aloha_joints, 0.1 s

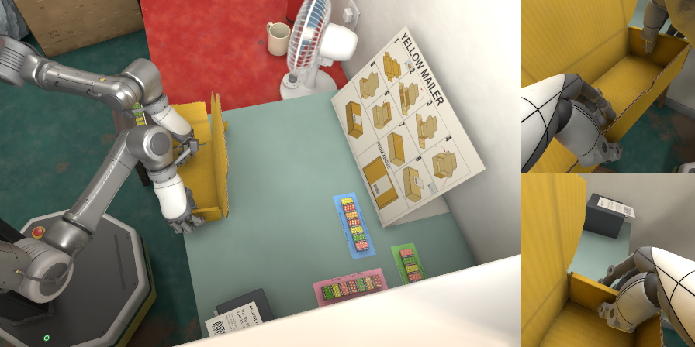R joints 13 2 -45 87 -23 -115 144, 498 -137 817, 28 -3 -96, -16 -99 -2, 3, tips 17 41 132, 32 59 134, 6 61 134, -11 62 130. L joints 8 15 -34 104 30 -70 13, 473 54 803, -30 -20 -93, -83 54 15, 35, tips 14 -23 134, 25 -75 136, 6 -73 133, -11 -68 129. Torso joints 863. Base. Camera 499 -553 1823, 17 43 -89, 96 -29 4
[0.133, 0.267, -0.598, 1.821, 0.522, -1.229, 0.232, 0.34, 0.014, -0.023, 0.134, 0.025, -0.075, 0.136, 0.006, -0.073, 0.133, -0.011, -0.068, 0.129, 0.228, 0.040, -0.778, 1.517, -0.406, -2.011, 2.511, 0.03, 0.017, 0.041, 0.132, 0.032, 0.059, 0.134, 0.006, 0.061, 0.134, -0.011, 0.062, 0.130, 0.863, 0.000, 0.000, 0.000]

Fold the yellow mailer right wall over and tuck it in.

[0.135, 0.266, -0.596, 1.798, 0.545, -1.231, 0.228, 0.35, 0.014, -0.024, 0.134, 0.025, -0.074, 0.136, 0.006, -0.077, 0.135, -0.011, -0.071, 0.131, 0.226, 0.043, -0.776, 1.511, -0.393, -1.989, 2.507, 0.00, 0.019, 0.058, 0.125, 0.026, 0.050, 0.131, 0.006, 0.056, 0.132, -0.011, 0.060, 0.130, 0.862, 0.000, 0.000, 0.000]
